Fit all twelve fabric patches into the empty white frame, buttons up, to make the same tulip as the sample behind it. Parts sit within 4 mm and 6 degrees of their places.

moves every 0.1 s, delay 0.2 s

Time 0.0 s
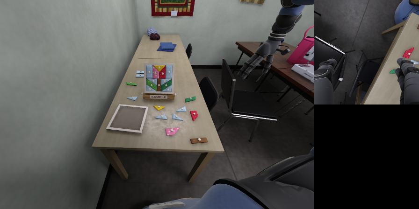C544 R645586411500600500405500470152t500408677i515590678m485590678e657473303 E483543

R499498498
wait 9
R499497499
R499492499e501497504
R499486499e501490504
R499480498e501484503
R499476498e500482503
R500471499e498480503
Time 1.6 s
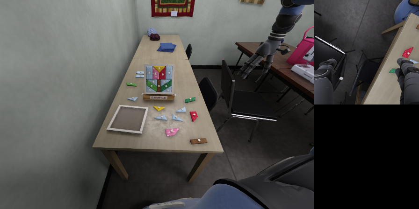C544 R645586411500600500405500470152t500408677i515590678m485590678e657473303 E483543

R500474499e499481503
R499478498e500483504
R499480498e500483504
R499480499e501484504
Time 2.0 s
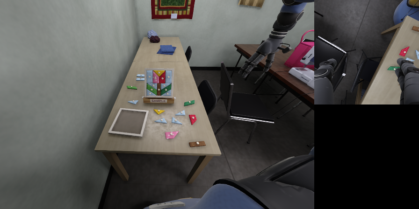C544 R645584412500600500405500470152t500408677i515590678m485590678e657473303 E483543

R499479499e501483504
R499477498e500482503
R499478498e500483503
R499480498e501484504
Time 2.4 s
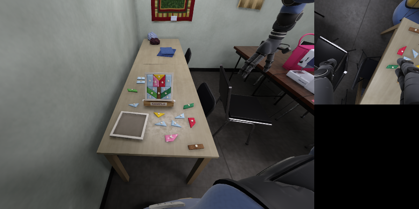C544 R645584411500600500405500470152t500408677i515590678m485590678e657473303 E483543

R499479498e501483504
R499478499e501483504
R499478499e501483504
R499478498e500482504
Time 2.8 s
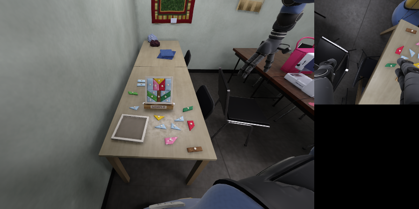C544 R645584411500600500405500470152t500408677i515590678m485590678e657473303 E483543

R499480498e501483504
R499484498e502486505
R499490499e502493505
R499496499e501500504
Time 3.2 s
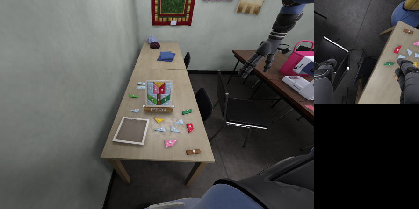C544 R645585411500600500405500470152t500408677i515590678m485590678e657473303 E483543

hold
hold
hold
hold
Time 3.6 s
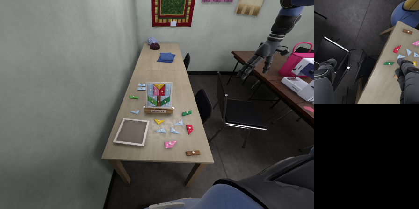C544 R645586411500600500405500470152t500408677i515590678m485590678e657474303 E483543

R498502495t500507500i500493500m500493500
R498509492t500512500i500488500m500488500
R497519486500499499500t500511500i500489500m500489500
R495529480500498500500t500509499i500490499m500490499
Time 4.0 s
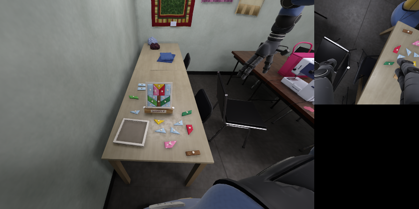C544 R644587411500600500405500470152t500409677i515589678m485589678e658474303 E483543

R493539474501497500500t500507499i500490499m500490499
R492546470500497500500t500506500i500489500m500489500
R491549467500496500500t500506500i500488500m500488500
R491550468500496500500t500507500i500487500m500487500
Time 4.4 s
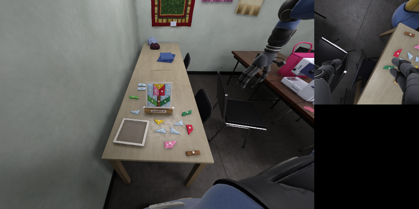C544 R643600403500600500405500467128t500423677i515574678m485574678e665481298 E483543

R491550467500496500500t500508500i500488500m500488500e516525492
R491550468500496500500t500508500i500488500m500488500
R491550467500496500500t500508500i500488500m500488500
R491550467500495500500t500509500i500488496m500488496
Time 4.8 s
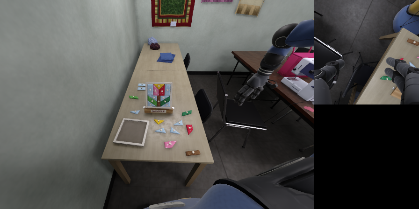C544 R639623389500600500408500462105t500431677i515559678m485559678e673493294 E483543

R491550467500495500500t500509500i500488491m500488491
R491550468500496500500t500510500i500487484m500487484
R490549469500496500500t500510500i500488486m500488486
R486550469500496500500t500511496i500489491m500489491
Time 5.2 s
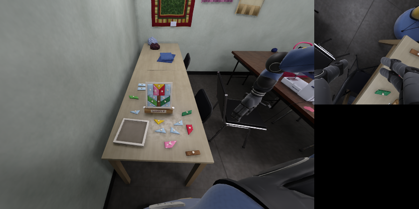C544 R635647375500600500411500455080t500441677i515544674m485544674e678502293 E483543

R476546474501496500500t500512489i500490496m500490496
R466541481501496500500t500512485i500490499m500490499
R461528491500496500500t500512486i500494500m500494500
R459516500500497500500t500510491i500495500m500495500
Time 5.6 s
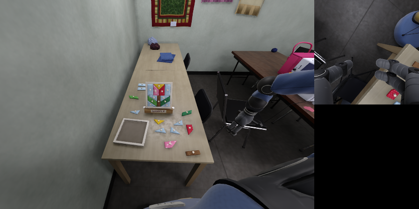C544 R628669363500600500414500450052t500455673i515530661m485530661e681515296 E483543

R461510503500497500500t500508496i500496500m500496500
R464506505500497500500t500506499
R469501506500498500500t500505500
R472499507500498500500t500508500
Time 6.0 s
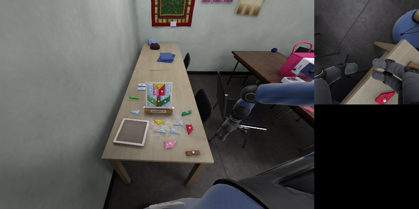C544 R611679361500600500416500445031t500469658i515522660m485522660e684541301 E483543

R472499507t500503499i500499499m500499499e492571505
R477500505500499499500t500501500i500500499m500500499e491554507
R484500503500499499500t500500499i500499500m500499500e492527509
R487498503500499499500t500503499i500497499m500497499e494509511
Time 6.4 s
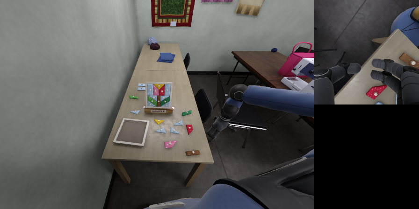C544 R598680365499600501418499443022t500476658i515520660m485520660e683570303 E483543

R487499502t500501500i500500501m500500501e495501512
R487499503500499500500t500502501e495500511
R488499503e495498511
R488499502500499500500i500501500m500501500e495498511
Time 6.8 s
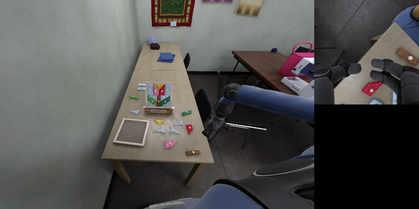C544 R592680366500600500419500442019t500477657i515519659m485519659e680577308 E483543

R488498502e495496511
R487499501500499500500e495497511
R487499502e495498511
R485499503500499500500e494497513
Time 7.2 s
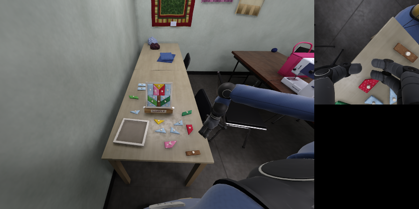C544 R587680368500600500420500440020t500478659i515520660m485520660e677578314 E483543

R483498504e492498515
R482498504500499500500e491498516
R481499503e491499516
R481499504500499500500e490501516
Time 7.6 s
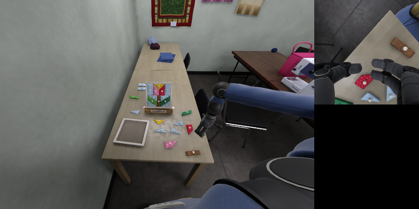C544 R580680370500600500421500439020t500478659i515520660m485520660e673578320 E483543

R482499504500498500500e490501515
R479498505500498500500e488499518
R472499507500498500500e483499525
R465499509500498500500e477500531
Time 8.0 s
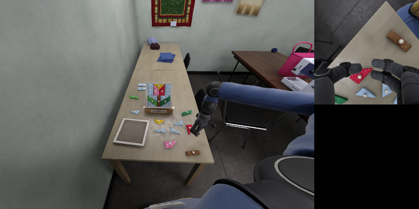C544 R572681372500600500422500437020t500478659i515520660m485520660e668578328 E483543

R460499510500497500500e474500533
R452499512500497500500e465501539
R444500515501496500500e455501545
R441500516501496500500e452500544
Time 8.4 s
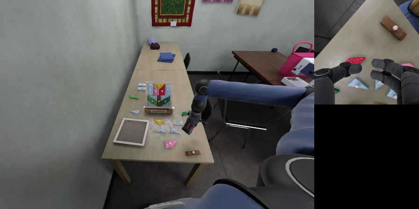C544 R558681376500600500424500434020t500478659i515520660m485520660e658578342 E483543

R440499516500496500500e450501541
R440499516500495500500e448501538
R440499516500496500500e447499535
R442499515501496500500e449491532
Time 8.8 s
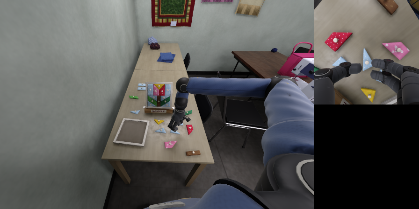C544 R533681383500600500429500430020t500478659i515520660m485520660e636578363 E483543

R445499514501496501500e447476531
R444499514500496501500e442461531
R441498516500496501500e435454529
R441498517501496500500e435462523
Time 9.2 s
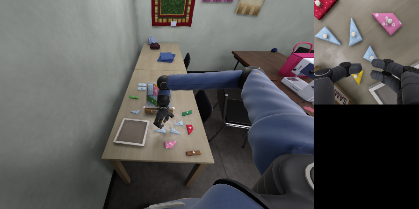C544 R507682390500600500433500426020t500478659i515520660m485520660e611573378 E483543

R442499517501496500500e439484516
R442499519501496501500e444498511
R443499522501496501500e445503508
R448500529500495501500e449505505
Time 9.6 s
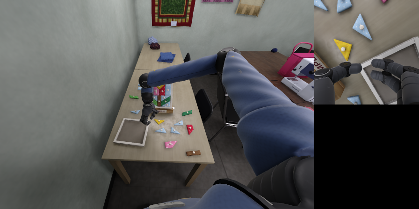C544 R482682398501600500438500421020t500478659i515520660m485520660e581558389 E483543

R453499538501495501500e451504503
R463499546501496501500e456501501
R474500550501496501500
R484499548501497501500
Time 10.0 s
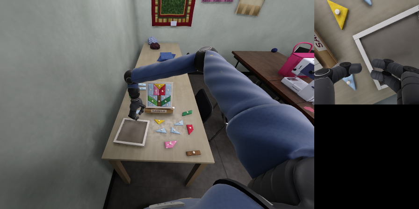C544 R458682411501600499444500417020t500478659i515520660m485520660e557558391 E483543

R491499541502497500500
R496499528502498500500
R498499517
R500499508
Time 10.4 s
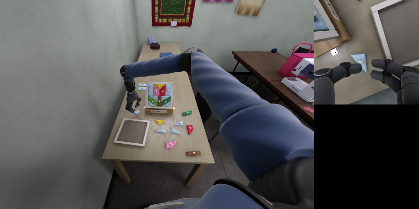C544 R450683432500600499448499414020t500478659i515520660m485520660e543559391 E483543

R500499501501499500500
hold
R500498499
hold
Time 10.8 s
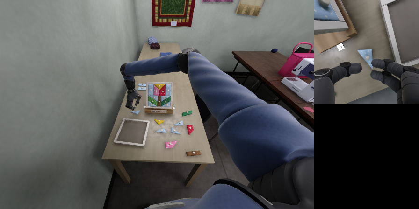C544 R449684437500600500449500414020t500478659i515520660m485520660e540559390 E483543

hold
hold
R500498497
hold
hold
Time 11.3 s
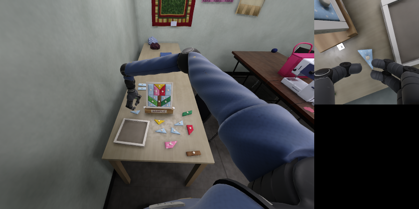C544 R449683437500600500450500414020t500478659i515520660m485520660e540559390 E483543

R499498499
hold
R499501499
R498507499
R497514499
R496520499
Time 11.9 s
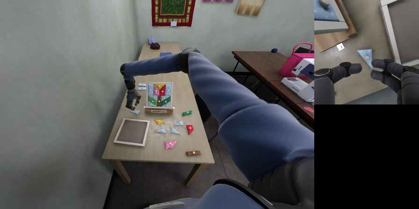C544 R449684437500600500450500414020t500478659i515520660m485520660e540559390 E483543

R496522499
R498522499
R500520499e494513497
R499513499
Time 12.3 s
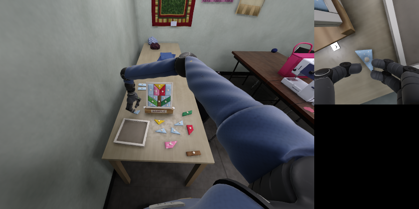C544 R448692437500600500450500414020t500478659i515520660m485520660e537565390 E483543

R499507499
hold
hold
R500499499
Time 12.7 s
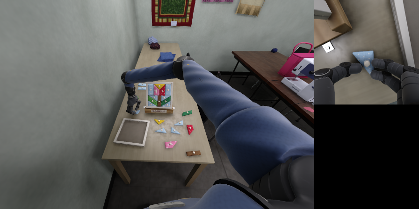C544 R447699437500600500450500414020t500478658i515520660m485520660e535568389 E483543

R500498499
Rm500501501
Rt500504500i500496500m500497500
Rt500505500i500495500m500496500
R500499498t500505500m500495500
Rt500504500i500495500m500495500
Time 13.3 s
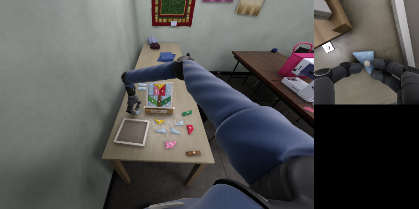C544 R448699437500600500450500414019t500478659i515520660m485520660e535568389 E483543

Rt500503500i500495500m500495500
Rt500503500m500495500
Rt500498500i500501500m500495500
Rm500495501
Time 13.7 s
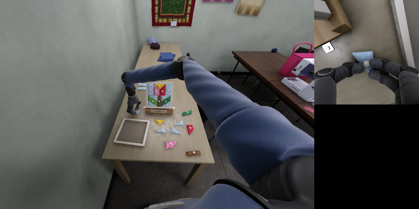C544 R448699437500600500450500414008t500484659i515514660m485514660e536568389 E483543

Rm500495501
Rt500503499i500498499m500500499
Ri500497499
hold
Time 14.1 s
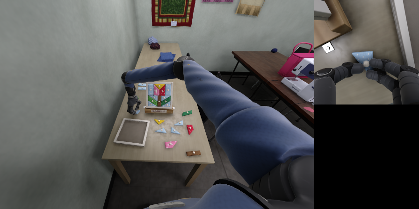C544 R448699437500600500450500414007t500482659i515515660m485508660e535568389 E483543

hold
R499493499
R499486498
R501476494
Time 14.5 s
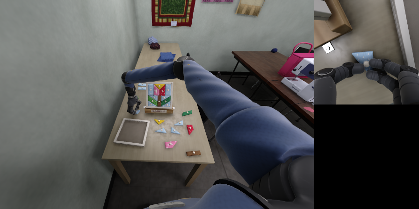C544 R448699437500600500450500414005t500484658i515514660m485510659e536568389 E483543

R502469486
R506472469500499500500
R509482451500497500500e526488503
R511491443499495500500
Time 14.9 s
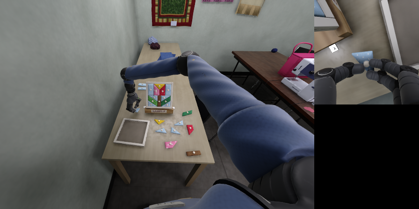C544 R448688433500600501450500413005t500484658i515514660m485510659e540562390 E483543

R511497441499494500500
R511500439499495500500
R511500439499495499500e514502500
R512500439499494499500e511500500
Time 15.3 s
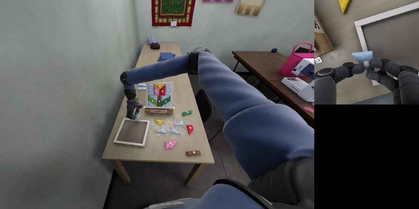C544 R454685408499600501456501410005t500484658i515514660m485510659e553559391 E483543

R511499439499494500500
R511499439498495500500
R511501443498495499500
R509506452499495499500e500506500
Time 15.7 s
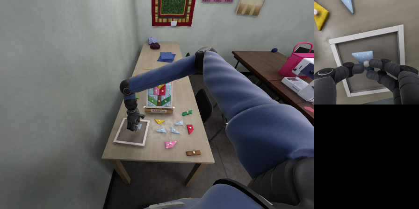C544 R459684381499600502464501407005t500484658i515514660m485510659e559558391 E483543

R506510462499496499500
R503511478
R501511492499499500500
R500506498
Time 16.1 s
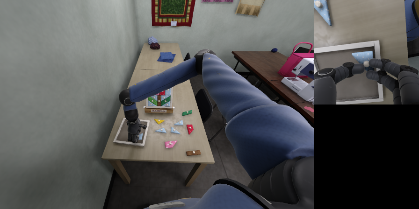C544 R463687363500600501470501405005t500484658i515514660m485510659e559561391 E483543

hold
hold
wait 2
R500502499
R500504499
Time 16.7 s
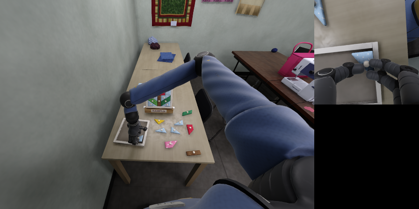C544 R463690362500600500470500404005t500484658i515514660m485510659e559563391 E483543

R500506498
R500508498
R499508499
R499507499
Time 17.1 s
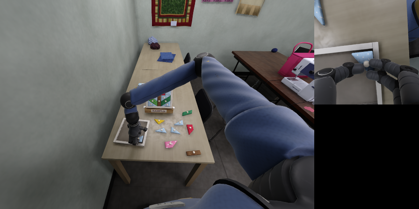C544 R463692362500600500470500404005t500484658i515514660m485510659e559565391 E483543

R500505499
R501503498
R501501497
R501500496
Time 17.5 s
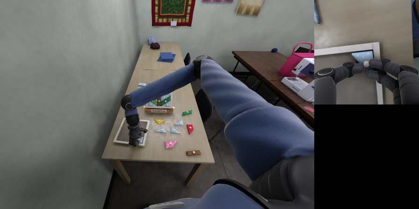C544 R463695362500600500470500404005t500484658i515514660m485510659e559567391 E483543

hold
hold
hold
Rt500501500i500499500
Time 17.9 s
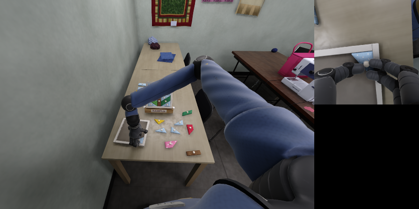C544 R464696361500600500470500404005t500484659i515514660m485510659e559568391 E483543

Rt500500501i500499500
Rt500498500i500502500m500502500
Rt500497500i500503500m500503500
R500500498t500496500i500504500m500504500
hold
R500499499t500497500i500503500m500502500
Rt500497500i500503500
hold
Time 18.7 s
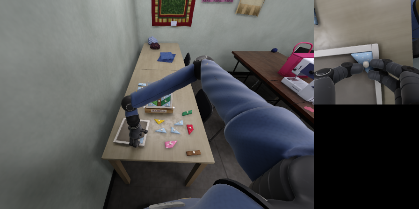C544 R464696361500600500470500404012t500481658i515517660m485513659e559568391 E483543

Rt500498501i500501500
Rt500500501
Ri500499501
Ri500498500
R499497499t500498500i500501500m500506500
R499492499m500506501
R503483500t500499500
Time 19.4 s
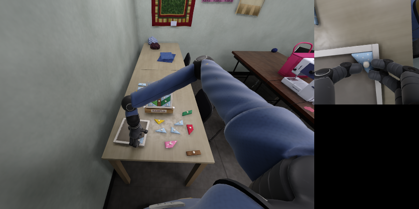C544 R464696361500600500470500404015t500479658i515519660m485514659e559568391 E483543

R509474502500502500500m500503501
R521473507500509500500e526482499
R537482512500519499500e544487497
R548490516500527500500e556494493
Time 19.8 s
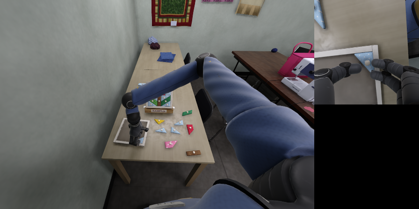C544 R466689362499600500469500405020t500477659i515520660m485520660e563564391 E483543

R551496517500532500500
R551498517500533499500
R550499517500533499500
R550500516500534499500e555501482
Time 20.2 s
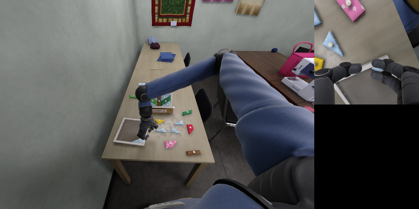C544 R486684369499600500436500424020t500478659i515520660m485520660e585559388 E483543

R551499517500534500500e554497479
R550499517500533500500
R550499516500532499500
R546499515500529499500
